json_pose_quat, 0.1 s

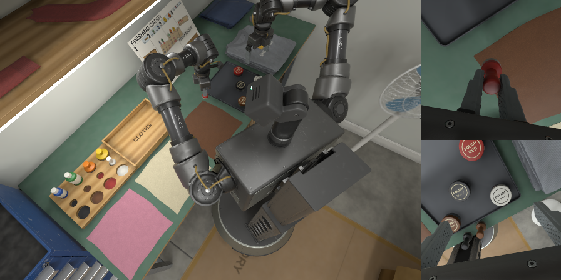R 509 -274 194, 0 0 -100, 10 -100 0, 110. L 523 19 110, 0 0 -100, -94 34 0, 20. Base. Camera -101 337 958, 40 -21 -89, -53 -85 -4
{"right": {"position": [0.509, -0.274, 0.194], "rotation": [0.001, 0.999, 0.048, -0.002], "gripper": 0.110}, "left": {"position": [0.523, 0.019, 0.110], "rotation": [0.002, 0.576, -0.817, -0.002], "gripper": 0.020}, "base": [0.000, 0.000, 0.000]}

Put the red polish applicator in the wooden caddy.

{"right": {"rotation": [0.000, 0.999, 0.048, -0.002]}, "left": {"position": [0.522, 0.018, 0.111], "rotation": [0.001, 0.576, -0.817, -0.002], "gripper": 0.015}, "base": [0.000, 0.000, 0.101]}
